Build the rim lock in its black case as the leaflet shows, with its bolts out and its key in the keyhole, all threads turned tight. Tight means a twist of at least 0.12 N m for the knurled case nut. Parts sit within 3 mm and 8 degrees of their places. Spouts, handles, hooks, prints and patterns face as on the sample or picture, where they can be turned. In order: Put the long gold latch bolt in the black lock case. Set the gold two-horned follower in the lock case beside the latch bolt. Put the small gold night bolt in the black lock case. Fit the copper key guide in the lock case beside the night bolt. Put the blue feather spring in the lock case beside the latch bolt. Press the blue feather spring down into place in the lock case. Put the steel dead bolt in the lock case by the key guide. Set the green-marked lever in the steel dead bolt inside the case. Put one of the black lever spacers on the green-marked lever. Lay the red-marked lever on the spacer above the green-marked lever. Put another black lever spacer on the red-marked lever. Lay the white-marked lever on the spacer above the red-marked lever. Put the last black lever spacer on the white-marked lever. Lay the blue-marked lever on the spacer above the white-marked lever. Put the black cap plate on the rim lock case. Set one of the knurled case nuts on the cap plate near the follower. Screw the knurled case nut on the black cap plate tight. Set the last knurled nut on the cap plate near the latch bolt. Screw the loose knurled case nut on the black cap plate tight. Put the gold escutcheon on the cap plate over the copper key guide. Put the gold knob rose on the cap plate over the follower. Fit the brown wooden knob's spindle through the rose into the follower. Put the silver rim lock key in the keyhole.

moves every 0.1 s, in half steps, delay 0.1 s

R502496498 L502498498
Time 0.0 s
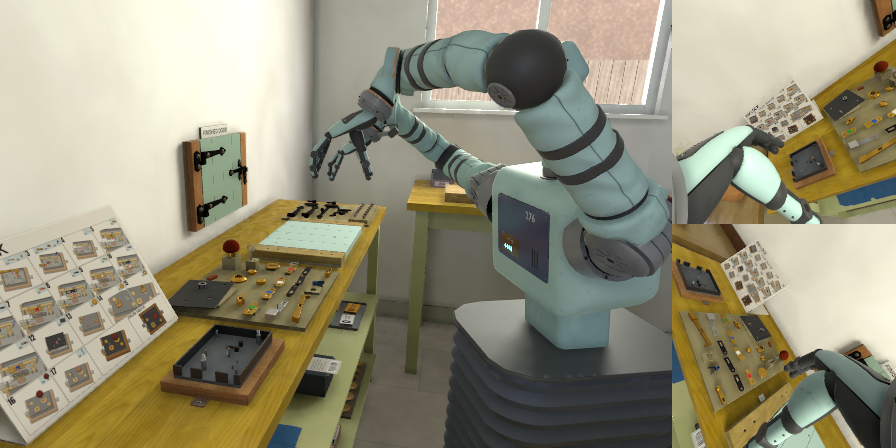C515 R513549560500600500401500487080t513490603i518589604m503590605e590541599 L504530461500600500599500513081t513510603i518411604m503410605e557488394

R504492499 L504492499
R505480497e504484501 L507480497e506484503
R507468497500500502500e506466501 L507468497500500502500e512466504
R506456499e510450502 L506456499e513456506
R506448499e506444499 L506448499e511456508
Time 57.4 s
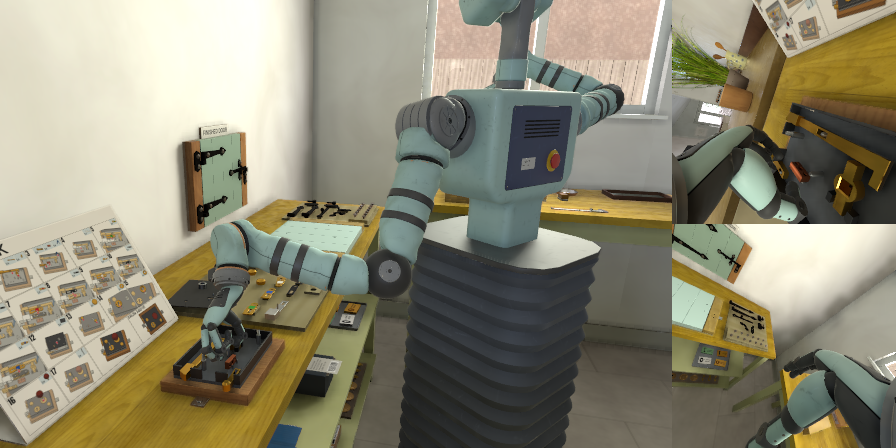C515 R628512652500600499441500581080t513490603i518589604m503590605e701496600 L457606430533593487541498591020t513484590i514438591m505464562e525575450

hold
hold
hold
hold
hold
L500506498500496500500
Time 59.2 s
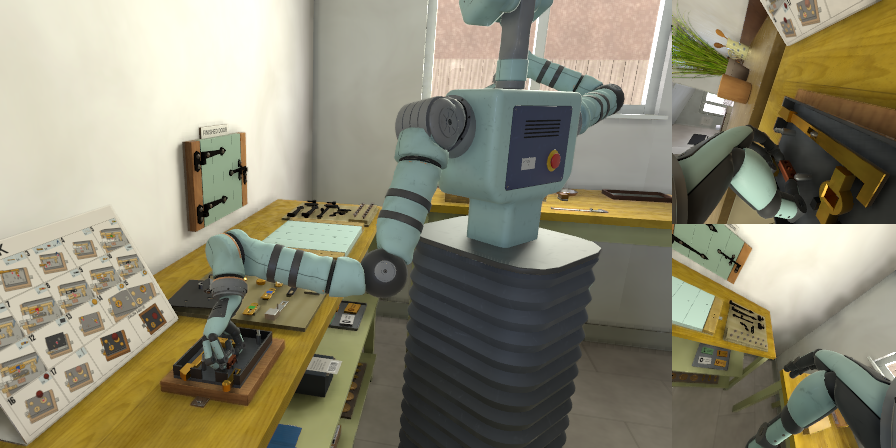C515 R628512652500600499441500581080t513490603i518589604m503590605e701496600 L458611430535593489534498594016t514481590i514442591m505464562e524575451

Lt500497500
Lt500501500i500501500
Lt500498499i500503498m500500499
Lt500496498i500504497m501500497
hold
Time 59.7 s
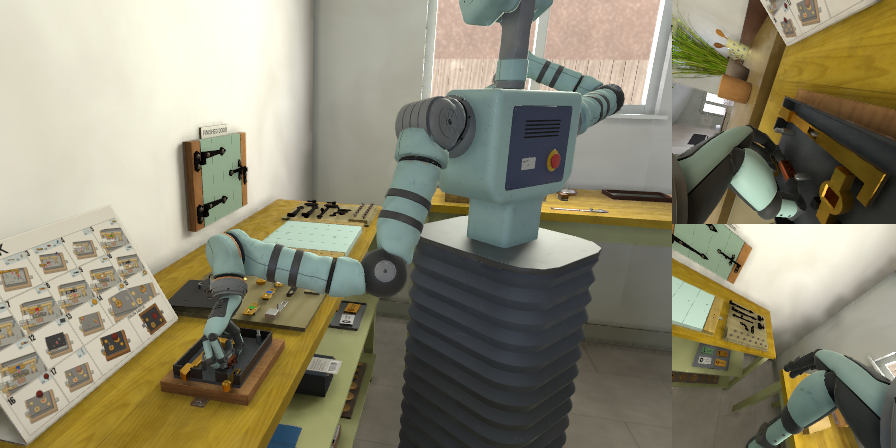C515 R628512652500600499441500581080t513490603i518589604m503590605e701496600 L458611430535593489534498594013t514480590i514444591m505464561e524575451

Lt501495499i501506499m500500497
Lm500500497
hold
Lm500500497
L500498500503502507500
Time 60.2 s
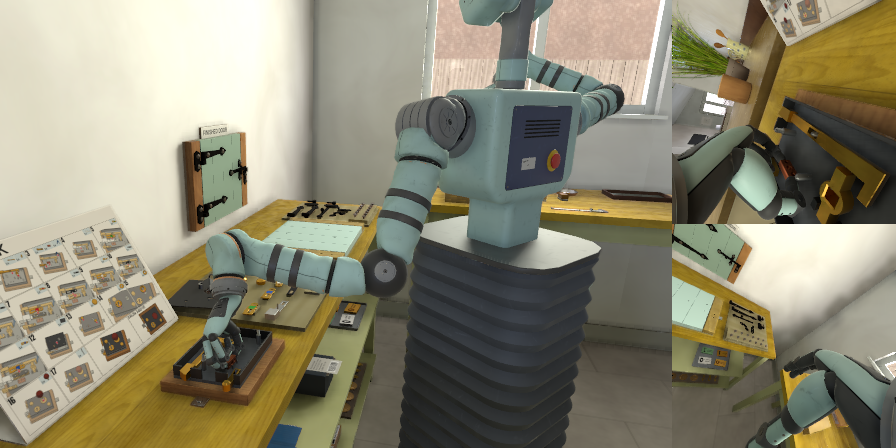C515 R628512652500600499441500581080t513490603i518589604m503590605e701496600 L458611430535593489534499594012t515479591i515445592m505464557e524575451

L500496500508504515500
L498494500513508529500i501506497m500499498
L498494498519512542500e564486446
L500496498524514551500
L498498500525514555500
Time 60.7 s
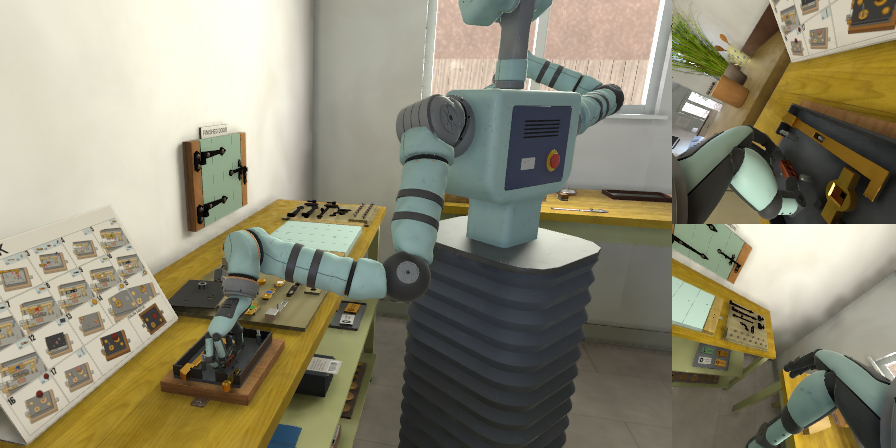C515 R628512652500600499441501581080t513490603i518589604m503590605e701496600 L456610430510599498541497591013t515479591i515445592m505463554e533574444

L498498502527516557500
L496498501527516559500
L496500499525514555500
L496502499523514546500e561482490
L498502502516510535500
